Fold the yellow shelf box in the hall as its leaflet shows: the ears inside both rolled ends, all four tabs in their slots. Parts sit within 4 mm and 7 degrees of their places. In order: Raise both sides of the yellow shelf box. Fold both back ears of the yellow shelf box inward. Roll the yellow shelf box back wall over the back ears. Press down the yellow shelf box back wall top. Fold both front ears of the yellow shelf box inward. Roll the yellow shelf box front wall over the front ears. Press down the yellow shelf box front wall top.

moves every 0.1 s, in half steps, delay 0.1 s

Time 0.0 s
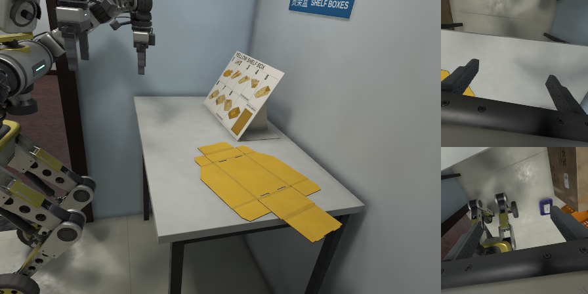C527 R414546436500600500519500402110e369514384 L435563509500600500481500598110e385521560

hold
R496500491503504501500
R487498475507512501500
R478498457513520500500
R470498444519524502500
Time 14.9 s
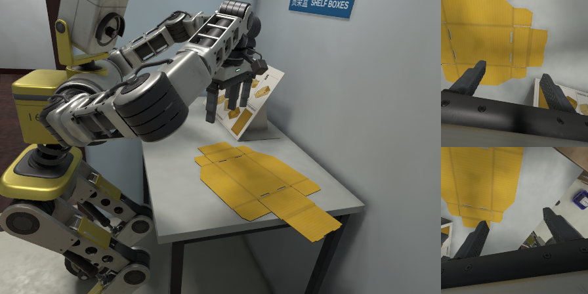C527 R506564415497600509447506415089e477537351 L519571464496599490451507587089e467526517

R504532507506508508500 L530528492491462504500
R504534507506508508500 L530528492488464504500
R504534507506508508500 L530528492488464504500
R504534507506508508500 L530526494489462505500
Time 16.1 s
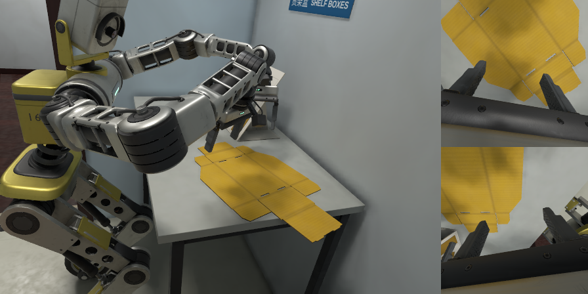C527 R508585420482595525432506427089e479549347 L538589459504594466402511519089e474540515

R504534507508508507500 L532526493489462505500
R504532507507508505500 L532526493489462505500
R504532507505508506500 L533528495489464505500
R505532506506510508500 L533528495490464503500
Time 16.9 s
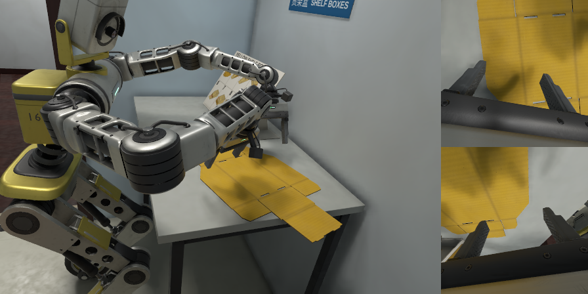C527 R510599423476590536423505436089e480556346 L551600457517589458406502466089e477546512

R504530507507506505500 L529524495491466504500
R503526505505506506500 L525520496492472502500
R503518505 L520516499494478501500
R502512504504504503500 L513512498496484502500
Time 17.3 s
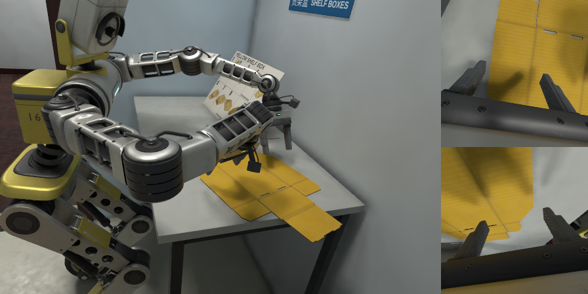C527 R511605424474587541420504440089e480560345 L557605456525587457416497446089e478550510

hold
L502502499
hold
hold
R502522499 L502522499
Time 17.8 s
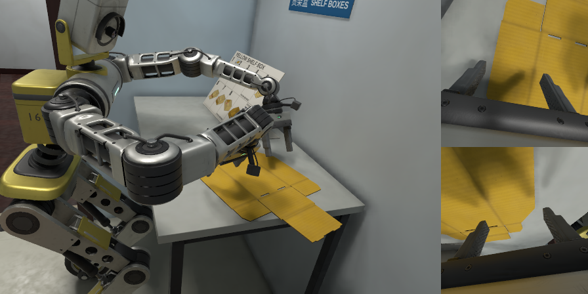C527 R511606424474586543419504441089e480561345 L558606456526587458419496441089e479551509

R502544499 L502542499
R502550499 L502550499
R500542500 L500540500
R500532500 L500530500
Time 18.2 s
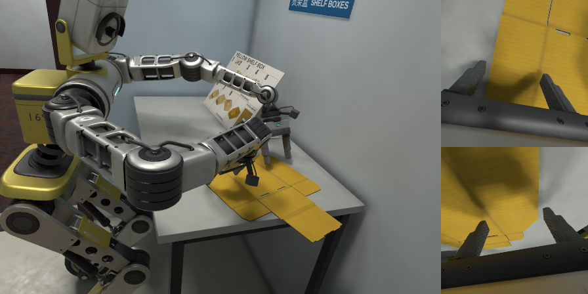C527 R511614424474586543419504441089e480564345 L559614455526587458419496442089e479555508

R500522500 L500522500
L500512500
R500510500
L500508500499500503500
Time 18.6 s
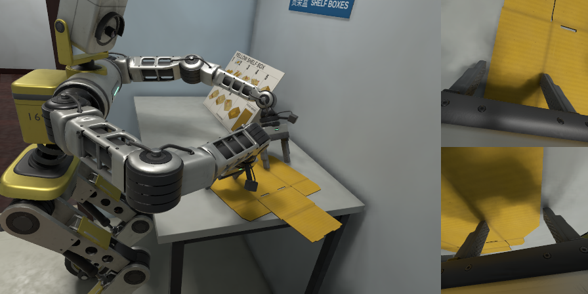C527 R511617424473586543419504441089e480565345 L559617455527586458419497441089e480557509

hold
hold
R505506506 L493506495
R512504510 L487504491
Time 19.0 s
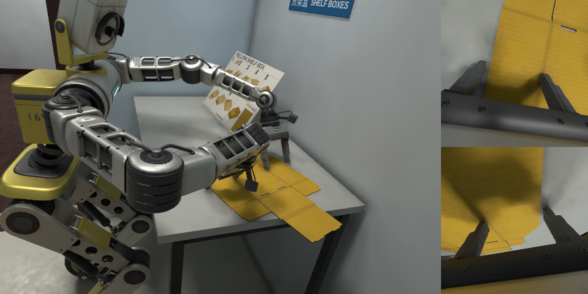C527 R511617424473586542419503441089e480565346 L559617455527586458419497441089e480557509

R513502512 L487502491
R509500509500500500500 L489500492500502500500
R508496507495502507500e513488518 L488496490504502494500
R508492507489502514500 L490492489510502488500
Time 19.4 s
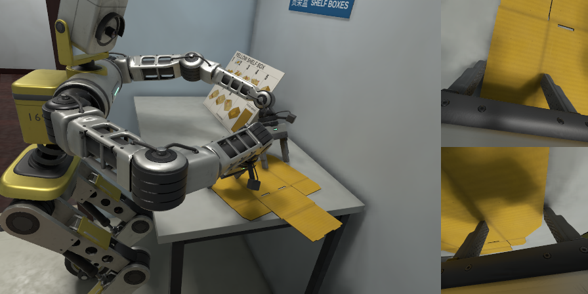C527 R512616425470586540419500441091e482564348 L558616455530586459419501441091e479554511

R508488507483502520500 L489488487515502481500
R510486506481502525500 L487486487520502477500
R511484508479500526500 L484484486519502475500
R511486508482500522500 L487488487516502479500e486456485
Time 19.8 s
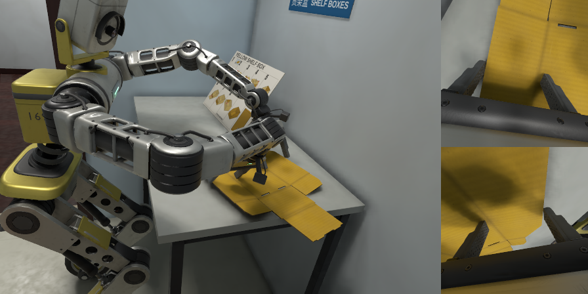C527 R513614426454584529421477443090e489562358 L557613455546584472422523442091e476543510

R501494502496502506500 L496496491504502496500e496502506
R491502496510502488500 L506504499491502513500
R489510492517500476500 L509512504481502525500
R491514496521500471500 L508514507477500530500
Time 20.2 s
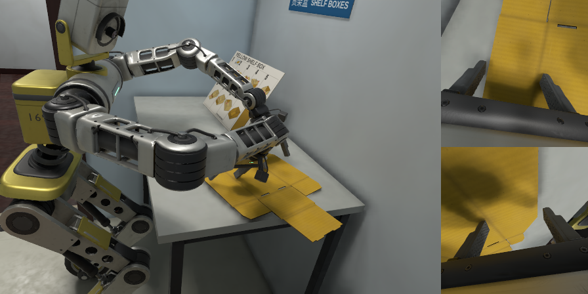C527 R512614425458585531420482442089e487563354 L558614455541585469420518443089e478548511

R496514497521500471500 L502516504479500529500
R500512500517500476500 L499514498483500524500
R506506504509500487500 L495508494491500513500
R510500506e501494502 L490500494
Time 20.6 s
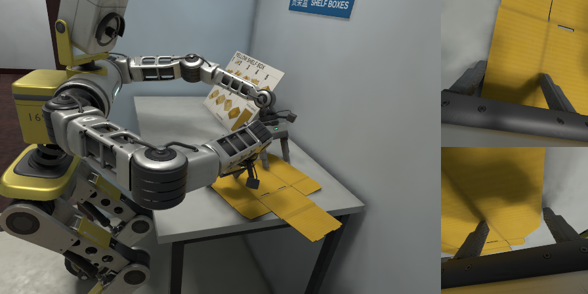C527 R512616425473587541419502441089e481565347 L558616455527587458419497441089e479557511

R511484508499500503500 L489484492501500497500
R513468509497502504500 L486470489502502495500
R521452514499502503500 L479456481
R525444519500502500488 L472448476500502500489
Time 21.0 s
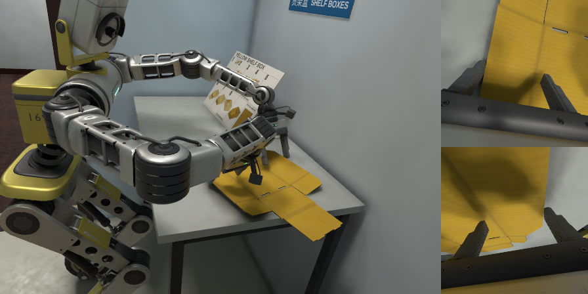C527 R513611426470587540419499441092e483562349 L557610455530586460419501441091e478552513

R529442521 L469450473
R529450521503502496471 L469458473498502505472
R530464521 L468472471
R530474521501500497482 L469478473500502504481
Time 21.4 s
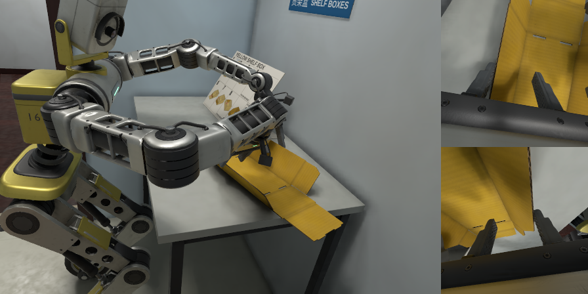C527 R518601429470587540419499441061e486559353 L552601451530586460419501441061e477545514

R526484521 L471486479
R522504518502502499489 L479506484498500501483
R514526511 L490530494
R509544504500500500500 L500548500500500500489
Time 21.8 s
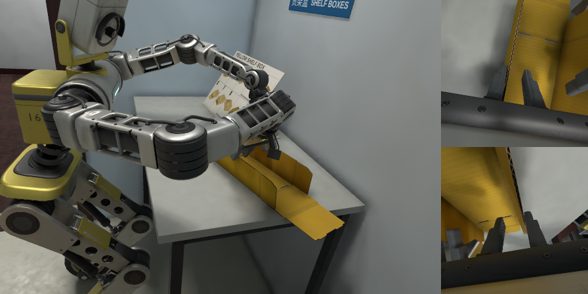C527 R523600433470586541419500442033e489558358 L547600447530586459419500441026e475542514

R506536504 L506542504
R506518504 L506524504501502502484
L504510504
R502502504500500500503 L501510502
